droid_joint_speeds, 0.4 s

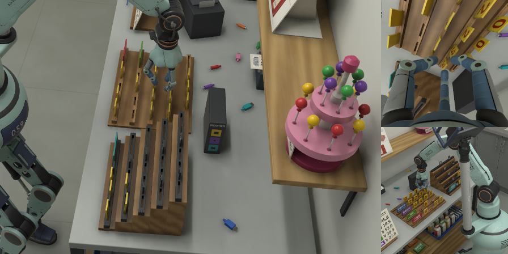R joints -27 27 99 -5 47 13, 439 230 950, 0 0 -100, 95 30 0, 30, tips 0 -23 146, 20 11 147, -20 12 147. Torso joints 274. Base. Camera 804 -989 2132, -14 67 -73, 94 32 11

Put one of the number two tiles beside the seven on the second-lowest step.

[-0.24, 0.32, -0.35, -0.03, 0.04, 0.27, 0.79, 0.000, 0.000, 0.000, 0.000, 0.000, 0.000, 0.000, 0.000, 0.000, 0.000, 0.000, 0.000, 0.000]
